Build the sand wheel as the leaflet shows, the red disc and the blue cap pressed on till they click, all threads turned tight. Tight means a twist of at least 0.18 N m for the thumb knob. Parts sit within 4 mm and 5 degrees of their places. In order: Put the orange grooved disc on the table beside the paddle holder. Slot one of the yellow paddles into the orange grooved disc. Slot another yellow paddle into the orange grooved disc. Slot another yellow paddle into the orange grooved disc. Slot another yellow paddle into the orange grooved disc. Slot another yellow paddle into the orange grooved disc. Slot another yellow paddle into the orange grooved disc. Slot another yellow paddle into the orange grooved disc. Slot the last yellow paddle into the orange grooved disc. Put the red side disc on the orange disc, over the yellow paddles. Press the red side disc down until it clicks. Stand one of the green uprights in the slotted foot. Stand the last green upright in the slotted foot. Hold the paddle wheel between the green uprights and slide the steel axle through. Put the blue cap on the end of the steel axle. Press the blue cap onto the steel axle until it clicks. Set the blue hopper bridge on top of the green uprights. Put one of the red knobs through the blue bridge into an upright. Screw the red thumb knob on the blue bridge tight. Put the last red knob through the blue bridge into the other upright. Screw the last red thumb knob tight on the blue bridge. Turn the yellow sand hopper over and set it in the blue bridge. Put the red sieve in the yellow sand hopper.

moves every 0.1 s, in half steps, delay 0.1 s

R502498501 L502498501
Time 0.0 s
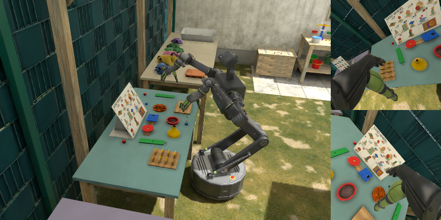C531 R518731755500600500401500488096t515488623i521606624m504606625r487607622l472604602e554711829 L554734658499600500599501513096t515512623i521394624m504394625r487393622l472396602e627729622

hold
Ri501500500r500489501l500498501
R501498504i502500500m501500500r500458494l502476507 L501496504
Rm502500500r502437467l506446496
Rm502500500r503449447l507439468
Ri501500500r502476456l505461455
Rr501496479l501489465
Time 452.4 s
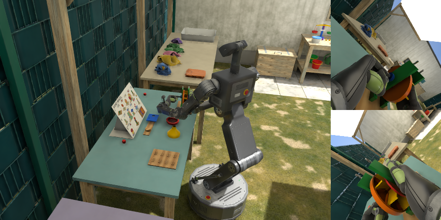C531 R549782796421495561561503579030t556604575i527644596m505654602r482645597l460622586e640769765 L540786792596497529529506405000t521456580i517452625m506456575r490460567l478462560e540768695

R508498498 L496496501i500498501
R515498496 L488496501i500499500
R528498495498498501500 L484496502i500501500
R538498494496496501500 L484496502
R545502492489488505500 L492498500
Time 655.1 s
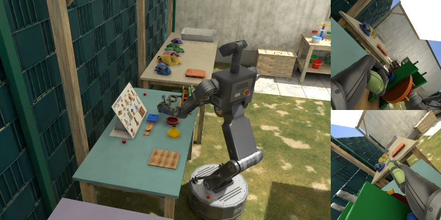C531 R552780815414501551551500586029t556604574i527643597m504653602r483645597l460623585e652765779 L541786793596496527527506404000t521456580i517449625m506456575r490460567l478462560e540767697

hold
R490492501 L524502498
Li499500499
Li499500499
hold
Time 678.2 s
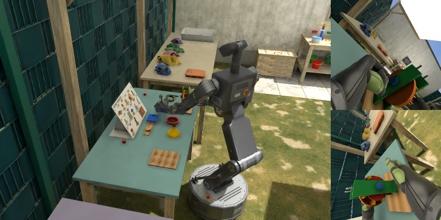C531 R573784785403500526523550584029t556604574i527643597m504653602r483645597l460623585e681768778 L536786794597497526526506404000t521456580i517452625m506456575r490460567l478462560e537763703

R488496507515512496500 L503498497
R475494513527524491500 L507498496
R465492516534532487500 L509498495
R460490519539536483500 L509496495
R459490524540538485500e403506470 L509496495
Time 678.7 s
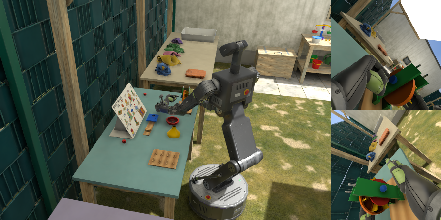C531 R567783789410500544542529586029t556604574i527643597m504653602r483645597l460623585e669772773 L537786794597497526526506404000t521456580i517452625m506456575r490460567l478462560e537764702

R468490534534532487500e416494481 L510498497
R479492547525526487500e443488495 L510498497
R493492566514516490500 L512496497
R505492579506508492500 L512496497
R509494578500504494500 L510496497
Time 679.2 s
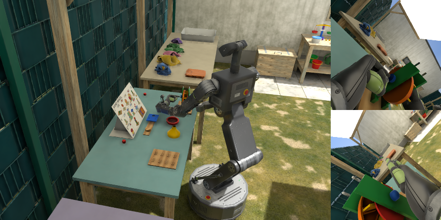C531 R560781803423497564564502577029t556604574i526643597m504653602r483645597l460623585e651771770 L539786793597497526526506404000t521456580i517452625m506456575r490460567l478462560e538766699

R503494565499502496500
R493496543e491486519
R488496524
R486498508
R490498503
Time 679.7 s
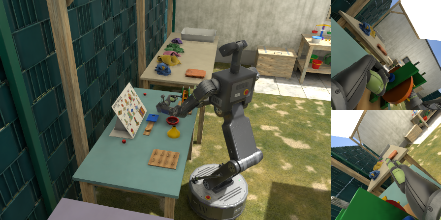C531 R559781817424499565565501576029t556604574i526643597m504653602r483645597l460623585e651767775 L540786793597497526526506404000t521456580i517452625m506456575r490460567l478462560e539766698

hold
R500496500 L506498498
hold
R500498500 L508498498
R499498498 L508498498
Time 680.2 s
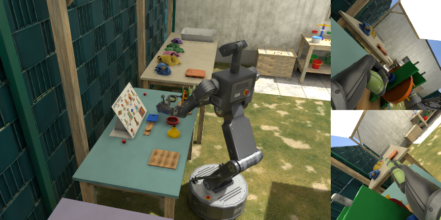C531 R558781817424499565565501576029t556604574i526643597m504653602r483645597l460623585e649767775 L540786793597497526526506404000t521456580i517452625m506456575r490460567l478462560e539766698

R498496499 L508498498
L508498498
R498496501 L510498497
R496496501500502500500
L512498499
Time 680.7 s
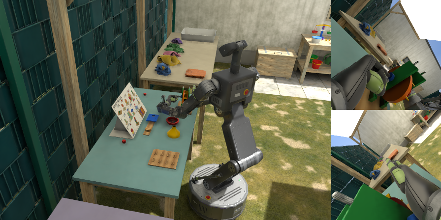C531 R557781817423499564564500577029t556604574i526643597m504653602r483645597l460623585e649767775 L541786792596497526526506404000t521456580i517451625m506456575r490460567l478462560e539767697

R496496499
L514500498
hold
Li500502499
hold
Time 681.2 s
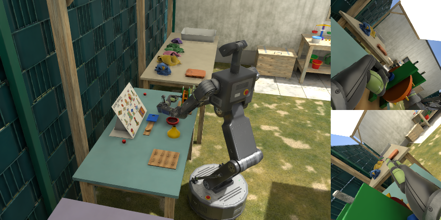C531 R557781817423500564564500577029t556604574i526643597m504653602r483645597l460623585e649767775 L541786792596497527527506404000t521456580i517451625m506456575r490460567l478462560e540767697

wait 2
Li501505499
hold
Li501506498
Li501504499
hold
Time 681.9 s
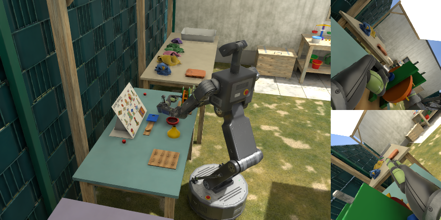C531 R557781817423500563563500577029t556604574i526643597m504653602r483645597l460623585e649767775 L541786792596497527527506404000t521456580i517451625m506456575r490460567l478462560e540767697

R496494501 Li500503499
Li500503499
hold
hold
hold
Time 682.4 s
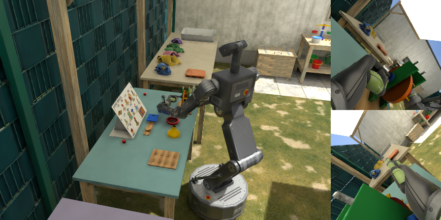C531 R557781817423500563563500577029t556604574i526643597m504653602r483645597l460623585e649767775 L541786792596497527527506404000t521456580i517452624m506456575r490460567l478462560e540767697

hold
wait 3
Li500502499
hold
hold
hold
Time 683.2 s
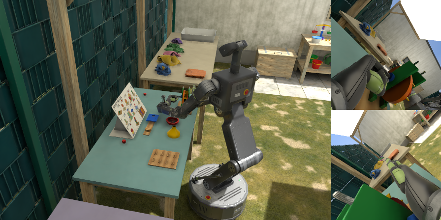C531 R557781817423500563563500577029t556604574i526643597m504653602r483645597l460623585e649767775 L541786792596497527527506404000t521456580i517453624m506456575r490460567l478462560e540767697

L514498498
L516498498
L516500498
L518500497i499500500
R496494501500508500500
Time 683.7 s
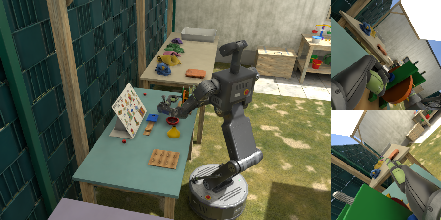C531 R557781817422500563563500578029t556604574i526643597m504653602r483645597l460623585e649767776 L541786792596497527527506404000t521456580i517454624m506456575r490460567l478462560e540768696

L518500499i500499500
L518500499
hold
Li500499500
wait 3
Li499498501
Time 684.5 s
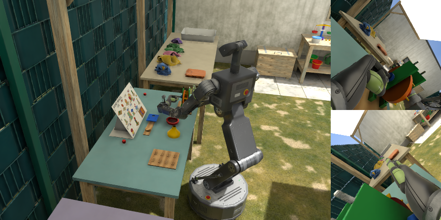C531 R557781817422501563563499578029t556604574i526643597m504653602r483645597l460623585e650767776 L541786792596497527527506404000t521456580i517453624m506456575r490460567l478462560e540768696

hold
L518500499
Li500501499
hold
hold
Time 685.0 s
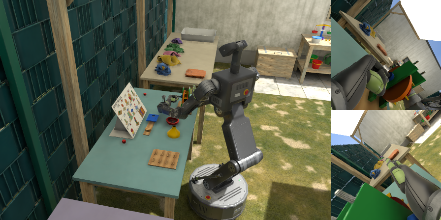C531 R557781817422501563563499578029t556604574i526643597m504653602r483645597l460623585e649767776 L541786792596497527527506404000t521456580i517451625m506456575r490460567l478462560e540768696

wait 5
Li500499500
Li499498500
hold
Li499497500
Li499497500
R494494502499510504500 L520500499i499496500
hold
L522502498i499496500
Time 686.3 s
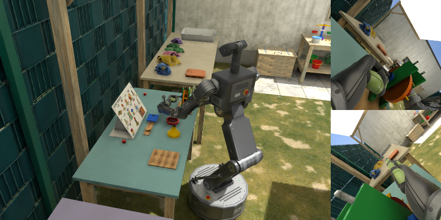C531 R557781817423500563563500577029t556604574i526643597m504653602r483645597l460623585e649767775 L541786792596497527527506404000t521456580i517451625m506456575r490460567l478462560e540768696

R493492504 L522502498
R493492504501510502500
Li499496500
L525502500
hold
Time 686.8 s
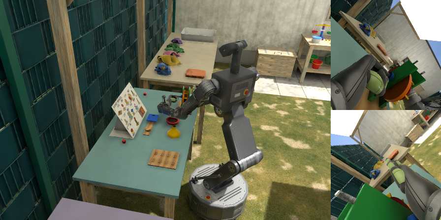C531 R557780817423500564564500577029t556604574i526643597m504653602r483645597l460623585e649767775 L542786792596497527527506404000t521456580i517450625m506456575r490460567l478462560e540768696

hold
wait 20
L527502499
R490494503
hold
R490494503501512502500 L529504499
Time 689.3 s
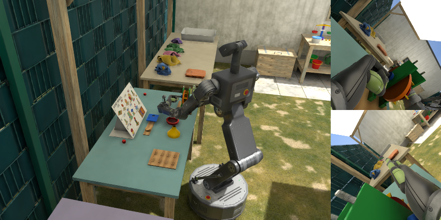C531 R557781817423500563563500577029t556604574i526643597m504653602r483645597l460623585e649767775 L542786792596496528528506404000t521456580i517449625m506456575r490460567l478462560e540768695

hold
hold
R491492505
hold
Li500499500
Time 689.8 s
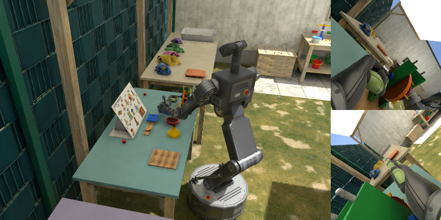C531 R557781817423501564564499577029t556604574i526643597m504653602r483645597l460623585e649767775 L542786792596496528528506404000t521456580i517449625m506456575r490460567l478462560e540768695

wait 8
Li499500499
hold
hold
hold
hold
hold
hold
Li500500499
hold
hold
L531504498
hold
L532504498
hold
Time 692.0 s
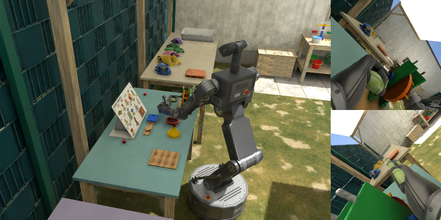C531 R557781817423501564564499577029t556604574i526643597m504653602r483645597l460623585e649767775 L542786792596496528528506404000t521456580i517449625m506456575r490460567l478462560e540769695

L532504498
hold
L532504498
R490492503501514504500
L535504499
Li500501499
Li500501499
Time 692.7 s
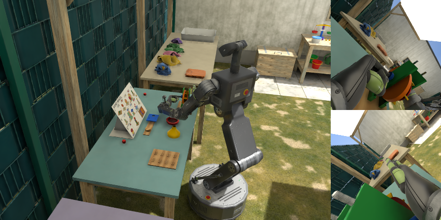C531 R557781817423501564564499577029t556604574i526643597m504653602r483645597l460623585e649767775 L542786792596496528528506404000t521456580i517449625m506456575r490460567l478462560e541769694

Li500501499
Li500501499
Li500501499
L532504498i500501499
hold
hold
hold
Li500502499
hold
hold
Li500502499
Li500502499
Li500502499
Li500502499
Li500502499
Li500502499
Li500502499
hold
hold
hold
hold
hold
Li500503499
hold
hold
hold
hold
hold
hold
hold
hold
Li500503498
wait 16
R491492505499516504500 Li500502499
Li500502499
R493492504501518504500 Li500502499
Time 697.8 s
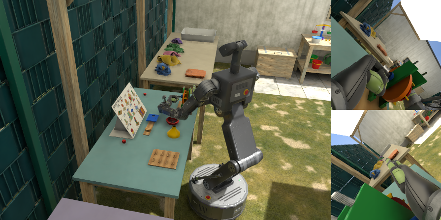C531 R557781817423501564564500577029t556604574i526643597m504653602r483645597l460623585e650767775 L542786792596496528528506404000t521456580i517450625m506456575r490460567l478462560e541769694

hold
R493492504501518504500 L531502498
hold
R493492504501518504500
hold
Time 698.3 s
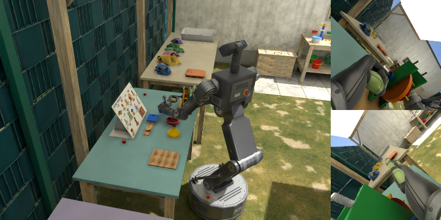C531 R558781817425501566566500575029t556604574i526643597m504653602r483645597l460623585e649767775 L542786792596496528528506404000t521456580i517450625m506456575r490460567l478462560e541769694

R491492505 L529504499
hold
R491494505501516504500
Li500501499
Li500501499
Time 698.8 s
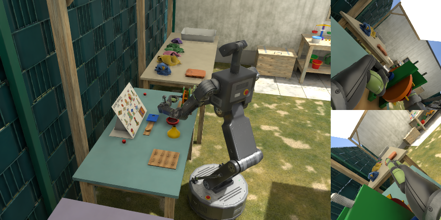C531 R559781817426501567567500574029t556604574i526643597m504653602r483645597l460623585e648767774 L542786792596496528528506404000t521456580i517450625m506456575r490460567l478462560e541769695

Li500501499
Li500501499
R491492505 Li500501499
hold
hold
hold
hold
Li500500499
hold
hold
hold
hold
hold
hold
hold
hold
hold
hold
Li500499500
hold
hold
hold
hold
hold
hold
hold
hold
hold
hold
hold
hold
hold
hold
hold
Li499500499
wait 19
L527502499
hold
R491494505501512504500 L523502500
L518500499
